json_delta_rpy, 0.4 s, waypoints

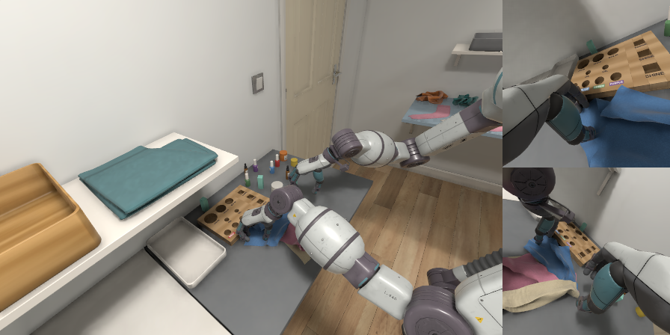R 667 -162 112, 8 0 -100, 100 -2 8, 55, tips 21 21 153, 30 96 155, 6 96 155. L 830 39 21, 1 0 -100, -100 -7 -1, 47, tips 21 -26 153, 30 -95 155, 5 -92 155. Base. Camera 624 604 755, 27 -78 -57, -96 -27 -9

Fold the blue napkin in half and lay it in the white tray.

{"right": {"position": {"x": 0.6, "y": 0.0, "z": -0.5}, "thumb": {"thumb_x": 0.2, "thumb_y": -0.3, "thumb_z": 0.0}, "index": {"index_x": 0.0, "index_y": 0.2, "index_z": 0.0}, "middle": {"middle_x": 0.0, "middle_y": 0.1, "middle_z": 0.0}}, "left": {"position": {"x": 0.2, "y": 0.2, "z": -1.2}, "rotation": {"roll": 0.1, "pitch": 0.3, "yaw": 0.0}, "grip": 0.32, "thumb": {"thumb_x": 0.1, "thumb_y": -3.5, "thumb_z": -0.1}, "index": {"index_x": 0.0, "index_y": 5.9, "index_z": -1.0}, "middle": {"middle_x": 0.3, "middle_y": 6.3, "middle_z": -1.0}}}
